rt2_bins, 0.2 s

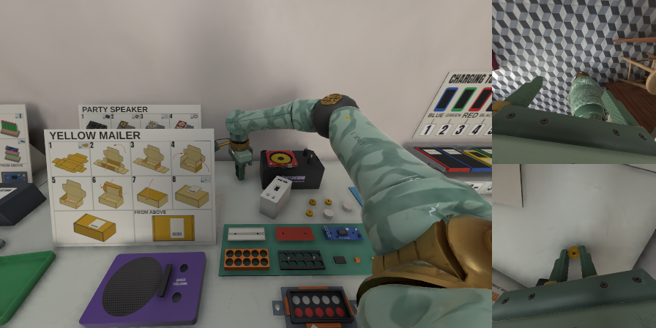R 604 -431 838, 0 1 -100, 94 -34 0, 21. L 239 479 958, 1 0 -100, 57 -82 1, 110. Base. Head -44 34. Camera 187 -61 1265, 60 -58 -56, -69 -72 0

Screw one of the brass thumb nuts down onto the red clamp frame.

0 127 128 132 128 128 128 255 128 128 128 128 128 128 0 128 128 128 128 128
